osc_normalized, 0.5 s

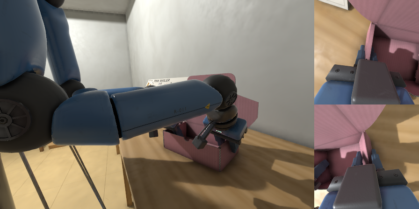R 537 -159 50, 53 28 -80, 28 -95 -15, 30. L 478 34 25, 55 17 -82, 30 -95 0, 14. Base. Camera 178 -442 264, 40 90 -18, 90 -42 -7

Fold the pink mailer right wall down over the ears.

[0.028, -0.049, -0.073, -0.210, -0.062, 0.005, 0.74, 0.000, 0.000, 0.000, 0.000, 0.000, 0.000, 0.73, 0.000, 0.000, 0.000]
